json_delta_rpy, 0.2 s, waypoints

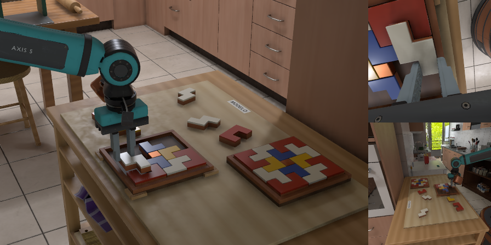R 658 44 61, 0 0 -100, -94 -34 0, 24. Camera 639 -1027 704, 13 87 -47, 99 -15 0

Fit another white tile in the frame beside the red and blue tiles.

{"arm": {"position": {"x": -0.1, "y": 0.3, "z": -5.2}, "rotation": {"roll": 0.0, "pitch": -0.1, "yaw": 0.0}, "grip": 0.17}}
